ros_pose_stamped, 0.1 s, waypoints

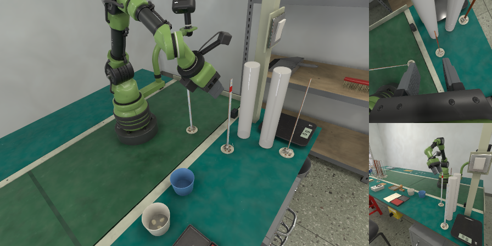R 332 78 1026, 11 58 -81, 97 -25 -5, 45. Camera 627 -333 1313, -55 55 -63, 75 65 -9
pose: {position: {x: 0.3318, y: 0.0780, z: 1.0263}, orientation: {x: -0.758, y: -0.574, z: -0.232, w: 0.207}}
gripper: {position: 0.0447}

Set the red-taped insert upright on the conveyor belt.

pose: {position: {x: 0.3586, y: 0.1094, z: 1.0512}, orientation: {x: -0.791, y: -0.569, z: -0.183, w: 0.135}}
